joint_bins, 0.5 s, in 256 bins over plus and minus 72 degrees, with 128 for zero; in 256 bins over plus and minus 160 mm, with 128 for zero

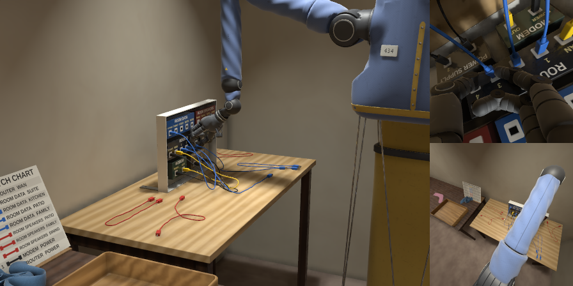R joints -7 112 -76 121 6 -56 110, 211 -912 1003, 19 -71 -68, 88 -17 44, 0, tips 0 -31 173, 15 -3 168, -15 -25 119. Torso joints 916. Base. Camera 2126 532 1573, -80 -55 -23, -57 82 0

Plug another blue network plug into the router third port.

128 129 128 128 127 128 128 0 128 128 128 128 128 128 128 128 128 128 128 128 128
